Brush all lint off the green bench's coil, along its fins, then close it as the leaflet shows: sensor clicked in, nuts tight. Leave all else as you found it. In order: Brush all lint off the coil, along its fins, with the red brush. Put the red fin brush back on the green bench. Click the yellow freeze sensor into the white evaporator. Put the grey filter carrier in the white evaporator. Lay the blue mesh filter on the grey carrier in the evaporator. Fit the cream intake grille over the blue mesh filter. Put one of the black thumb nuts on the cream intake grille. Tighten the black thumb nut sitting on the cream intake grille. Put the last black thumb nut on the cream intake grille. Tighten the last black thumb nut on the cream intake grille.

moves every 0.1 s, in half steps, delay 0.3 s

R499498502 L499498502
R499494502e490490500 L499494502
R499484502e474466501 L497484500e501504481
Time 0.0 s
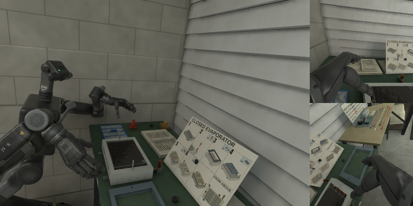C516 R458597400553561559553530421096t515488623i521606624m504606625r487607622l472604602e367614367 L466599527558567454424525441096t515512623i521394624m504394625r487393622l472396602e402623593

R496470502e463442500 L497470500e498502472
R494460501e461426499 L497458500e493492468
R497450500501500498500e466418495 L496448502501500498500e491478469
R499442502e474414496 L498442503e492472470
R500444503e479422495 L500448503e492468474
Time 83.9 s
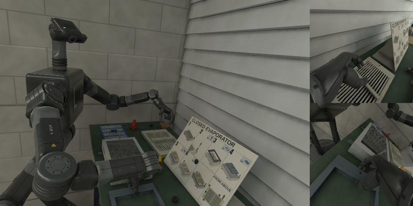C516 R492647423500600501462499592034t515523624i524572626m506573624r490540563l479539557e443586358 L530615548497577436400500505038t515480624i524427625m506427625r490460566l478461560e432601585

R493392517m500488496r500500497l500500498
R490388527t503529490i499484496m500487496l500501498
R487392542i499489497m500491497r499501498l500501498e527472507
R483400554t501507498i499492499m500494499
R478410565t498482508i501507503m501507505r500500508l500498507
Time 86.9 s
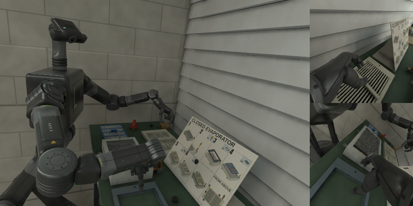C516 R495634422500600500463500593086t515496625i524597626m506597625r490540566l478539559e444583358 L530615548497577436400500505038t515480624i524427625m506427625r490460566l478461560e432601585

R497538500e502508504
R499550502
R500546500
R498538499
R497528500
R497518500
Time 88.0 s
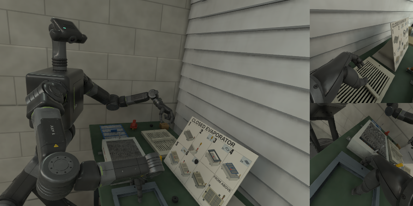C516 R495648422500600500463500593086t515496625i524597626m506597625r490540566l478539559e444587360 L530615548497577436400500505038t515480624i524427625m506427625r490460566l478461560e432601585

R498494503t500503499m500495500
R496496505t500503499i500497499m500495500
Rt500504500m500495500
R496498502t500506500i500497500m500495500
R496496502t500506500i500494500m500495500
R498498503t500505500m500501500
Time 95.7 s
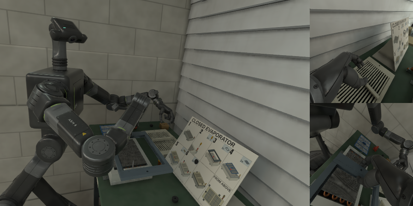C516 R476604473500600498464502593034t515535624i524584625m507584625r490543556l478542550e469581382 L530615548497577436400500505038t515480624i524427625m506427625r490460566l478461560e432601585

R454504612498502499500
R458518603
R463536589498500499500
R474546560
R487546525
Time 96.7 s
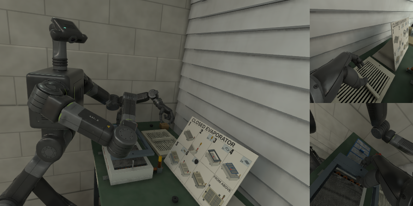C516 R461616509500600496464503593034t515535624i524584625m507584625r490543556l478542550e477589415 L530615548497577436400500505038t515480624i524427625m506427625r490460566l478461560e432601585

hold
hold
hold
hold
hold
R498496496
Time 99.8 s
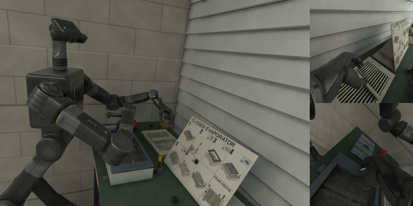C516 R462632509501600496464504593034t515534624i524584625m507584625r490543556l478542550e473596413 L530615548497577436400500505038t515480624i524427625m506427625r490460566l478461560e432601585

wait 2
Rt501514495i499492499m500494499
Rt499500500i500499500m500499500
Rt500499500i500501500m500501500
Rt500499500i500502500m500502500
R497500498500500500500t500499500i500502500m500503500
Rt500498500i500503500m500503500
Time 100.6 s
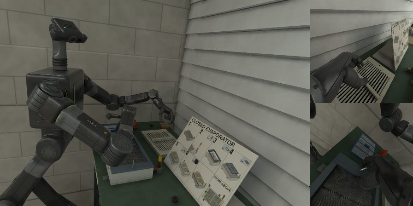C516 R462632509501600496463504593038t515532624i524585625m507585625r490543556l478542550e473596413 L530615548497577436400500505038t515480624i524427625m506427625r490460566l478461560e432601585

Rt500486499i500508500m500508500r500498504l500498503
Rt500470499i500512500m500513500r500499504l500499503
Rt500471500i500511501m500515501r500498507l501498506
Rt500481500i500508500m500509500l501499503
Ri500502500m500502500r500500504
Rt500499500i500498500m500497500r500500502l500500502
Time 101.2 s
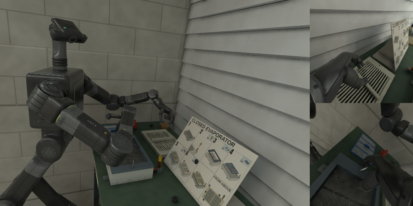C516 R461633509501600496463504593069t515512624i524596625m507597625r490542559l478541553e473596413 L530615548497577436400500505038t515480624i524427625m506427625r490460566l478461560e432601585

Ri500497500m500496500r500500502
Ri500496500m500496500r500500502
Ri500496500m500496500r500500502l500500502
Ri500496500m500495500
hold
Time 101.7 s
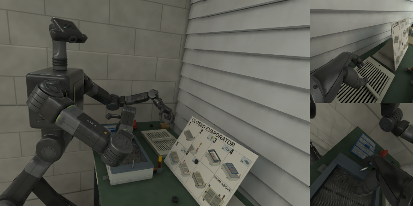C516 R461633509501600496463504593083t515500624i524598626m507599625r490541565l478540558e473596413 L530615548497577436400500505038t515480624i524427625m506427625r490460566l478461560e432601585

Rl501500501
hold
hold
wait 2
R500484497500502500500
R500460497499504502500
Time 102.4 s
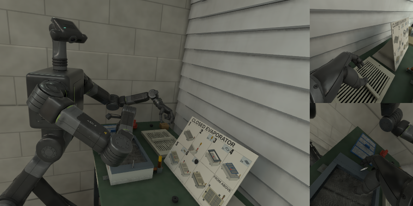C516 R461633509501600496463504593078t515500624i524593625m507594625r490541566l479539560e473596413 L530615548497577436400500505038t515480624i524427625m506427625r490460566l478461560e432601585

R501430496499512504500
R501408491497524510500
R506396485498534513500
R509396477498536516500
R513404465498536516500
R516414457498536516500
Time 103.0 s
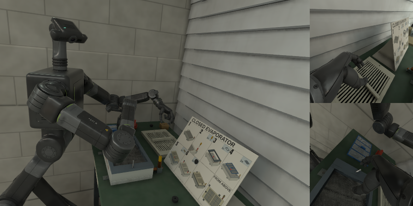C516 R462618508496600495474504597078t515500624i524593626m507594625r490541566l479539560e477589413 L530615548497577436400500505038t515480624i524427625m506427625r490460566l478461560e432601585

R517422448501538516500
R521430444501536516500
R522436439504536515500
R524440436504536515500
R524446433504536515500
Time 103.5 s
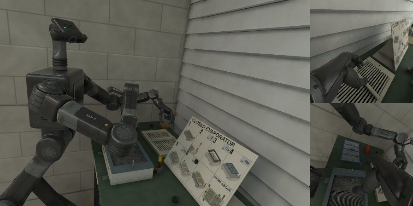C516 R466595498481598499507502600078t515500624i524593626m507594625r490541566l479539560e478580403 L530615548497577436400500505038t515480624i524427625m506427625r490460566l478461560e432601585

R523450430504536515500
R524452429507536515500
R524454429508536513500
R525456427508538513500
R527458425508536513500e454478427
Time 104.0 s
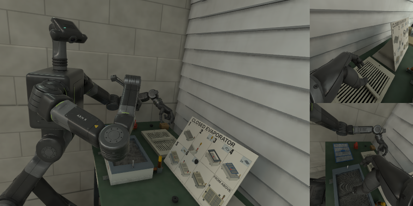C516 R472581482470595511538502593078t515500624i524593626m507594625r490541566l479539560e473575385 L530615548497577436400500505038t515480624i524427625m506427625r490460566l478461560e432601585

R527460425509536511500
R526458423511536513500
R525460422512536511500
R526460420513536509500
R527460418511538508500
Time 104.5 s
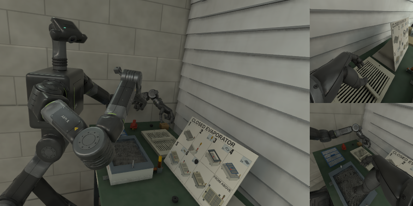C516 R479570464466589529566501575078t515500624i524593626m507594625r490541566l479539560e460570367 L530615548497577436400500505038t515480624i524427625m506427625r490460566l478461560e432601585

R528458417511538508500
R526458415513536507500
R528458414514534508500
R525462422513530507500
R520468438509524504500
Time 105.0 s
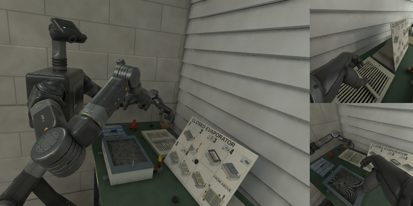C516 R486560444472582549587500550078t515500624i524593626m507594625r490541566l479539560e442565352 L530615548497577436400500505038t515480624i524427625m506427625r490460566l478461560e432601585

R511480461504516501500
R504490484503508500500
hold
hold
hold
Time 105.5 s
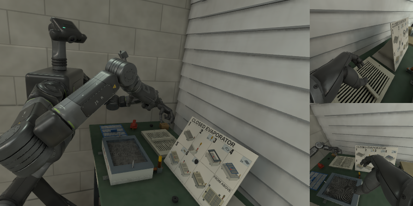C516 R492553429480577561595500531078t515500624i524593626m507594625r490541566l479539560e432560347 L530615548497577436400500505038t515480624i524427625m506427625r490460566l478461560e432601585

hold
hold
R496500505
hold
hold
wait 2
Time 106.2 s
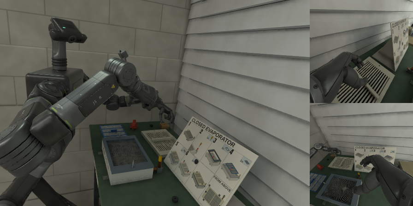C516 R492553429481576562595499530078t515500624i524593626m507594625r490541566l479539560e431560346 L530615548497577436400500505038t515480624i524427625m506427625r490460566l478461560e432601585

B496494497
B489482491
B481470485
B475460480
B471454476
B470452476
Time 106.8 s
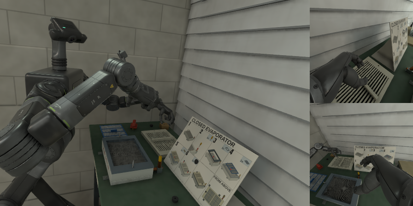C516 R490553425482577561596500529078t515500624i524593626m507594625r490541566l479539560e424560338 L529616542496576435400500506038t515480624i524427625m506427625r490460566l478461560e431601577

B471455478
B476462481
B483473486
B491486492
hold
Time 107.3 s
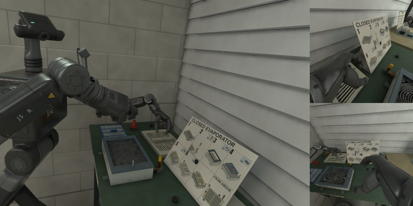C516 R471553387487576564598499520078t515500624i524593626m507594625r490541566l479539560e400560310 L520614501490577437401500515038t515480624i524427625m506427625r490460566l478461560e427601547

hold
hold
hold
hold
hold
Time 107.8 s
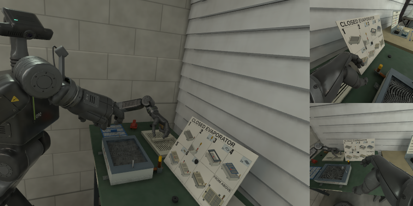C516 R467553382488577563598500518078t515500624i524593626m507594625r490541566l479539560e396560306 L518615495489576436401500517038t515480624i524427625m506427625r490460566l478461560e426601543

hold
hold
hold
Lt500501500i500498500m500501500
Lt500508501i499490502m499509496
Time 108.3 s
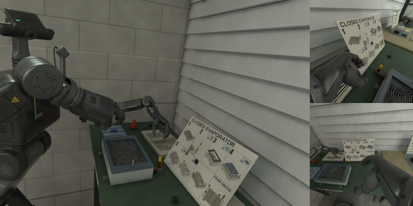C516 R466553381489576563598499518078t515500624i524593626m507594625r490541566l479539560e396560306 L518614494489577437401500517038t515480624i524427625m506427625r490460566l478461560e426601543

Lt500519502i496479502m498522480
Lt500527500i495475500m499528461
Lt501524497i494479496m501519456
Li495488497m501507471
Lt500506498m501501491
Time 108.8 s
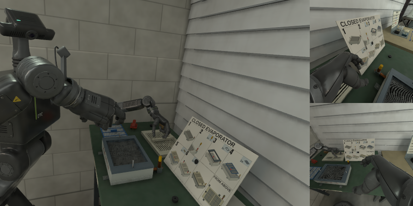C516 R467553381489576563598500518078t515500624i524593626m507594625r490541566l479539560e396560306 L518615494489577437401500517051t515493626i521411628m504444612r490460566l478461560e426601543

Lm500500497
Lm500500498
hold
hold
hold
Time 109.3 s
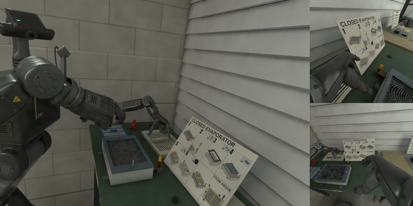C516 R467553381489576563598500518078t515500624i524593626m507594625r490541566l479539560e396560306 L518615494489577437401500517070t515512623i515396624m506457576r490460566l478461560e426601543

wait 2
L481496516t500496501i499501500
L461494534t500488501i499507501
L437492556t500483501i500511501
L424490568t500486501i500509500
L417488574506504499500t500487500
L418488569511510498500t500487500i500507499
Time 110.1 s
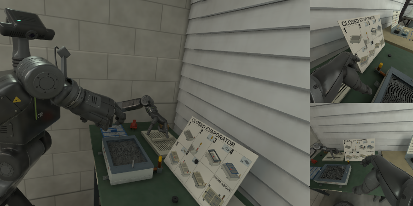C516 R467553381489576563598500518078t515500624i524593626m507594625r490541566l479539560e396560306 L514614498489577437401500517059t515504624i515403626m506457574r490460566l478461560e420602548

L424490564521518495500t500488500i500510500
L432490557526522494500t500490500i500510500
L435490552530524492500t500498500i500511500
L439490550529524491500t500499500i500506500
L441492548527526490500t500498500i500506500
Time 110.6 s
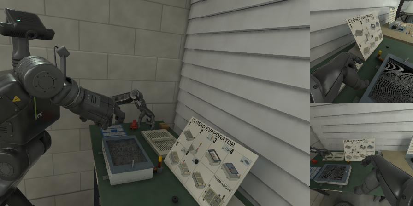C516 R466553381489576563598499518078t515500624i524593626m507594625r490541566l479539560e396560306 L495612514488582444403501522035t515485624i515415626m506457574r490460566l478461560e406599560

L441494548528526488500i500504500
L442496547528524488500t501496499i501507499
L444496543527522487500t501485497i502517496m500500498r500500498l501499498
L445496542525524486500t500499500i499500500m500499500r500499500l501500500
L445496542524524483500t500503501i499495501m500500501r500500501
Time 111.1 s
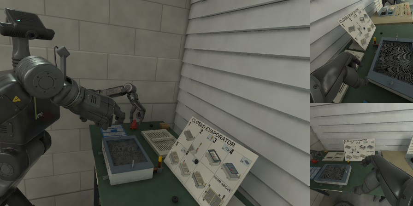C516 R466553381489576563598499518078t515500624i524593626m507594625r490541566l479539560e396560306 L478611529487595472411501545023t515480624i515427626m506457574r490460566l478461560e390587571

L445498542524524483500r500500501l500500501
L445502542524524483500
L445504542523524482500
L444506543521522481500
L444508543522522479500
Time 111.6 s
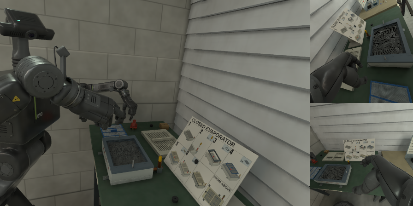C516 R466553381489576563598499518078t515500624i524593626m507594625r490541566l479539560e396560306 L464610541498600496422501562021t515478624i515428626m506457575r490460566l479461560e374584574

L443512545522524479500
L442518547521524478500
L443526545518524478500
L448536541516522477500
L452548539518522476500
